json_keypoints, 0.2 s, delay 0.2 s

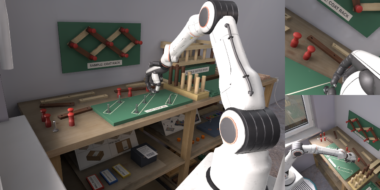R 674 -400 33, 3 -2 -100, 92 -39 4, 0, tips 24 51 154, 26 80 157, 9 63 92, -14 61 82, -31 58 74. Base. Camera -38 579 444, 59 -74 -34, -77 -63 3
{"arm": {"points": [670.5, -398.1, 152.5, 665.0, -396.2, 32.3, 683.4, -404.1, 33.0], "thumb": [24.0, 50.7, 154.4], "index": [26.0, 80.0, 157.0], "middle": [9.0, 63.0, 91.6], "ring": [-14.1, 60.5, 81.7], "little": [-30.6, 58.4, 73.8]}, "base": [0.0, 0.0, 0.000]}

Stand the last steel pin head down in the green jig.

{"arm": {"points": [670.4, -395.3, 168.8, 660.2, -391.4, 48.3, 688.2, -403.3, 49.4], "thumb": [24.0, 43.3, 154.4], "index": [24.9, 89.2, 156.0], "middle": [9.0, 62.0, 98.6], "ring": [-14.1, 59.5, 83.7], "little": [-30.6, 57.4, 75.8]}}
